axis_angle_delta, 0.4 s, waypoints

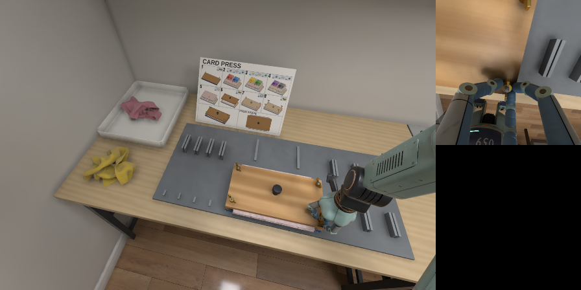R 328 -52 77, 3 -1 -100, -34 -94 0, 15, tips 0 -19 145, 8 12 145, -8 10 145. Base. Camera 44 227 738, 60 14 -79, 23 -97 0

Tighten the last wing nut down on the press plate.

position: 0.0 0.1 -0.1; rotation: -0.84 0.52 0.16 0.1; gripper: 4.3; thumb: 0.0 -1.2 0.1; index: 1.2 0.0 0.1; middle: -1.8 0.3 0.1
base: 0.0 0.0 0.0
